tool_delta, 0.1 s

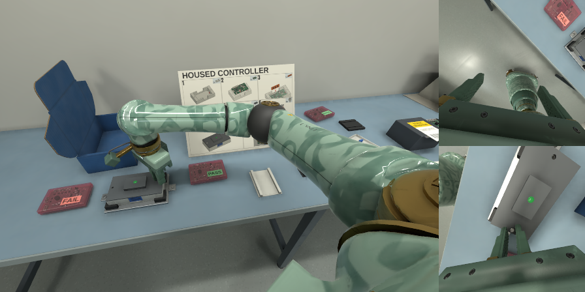R -179 441 354, 1 100 0, -77 1 63, 16. L -416 253 46, 0 100 0, 78 0 63, 110. Base. Head -39 41. Camera 495, 0 66 75, 100 0 0

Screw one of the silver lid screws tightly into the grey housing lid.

R500500500500500442500 L500500500 B500500500 E500500
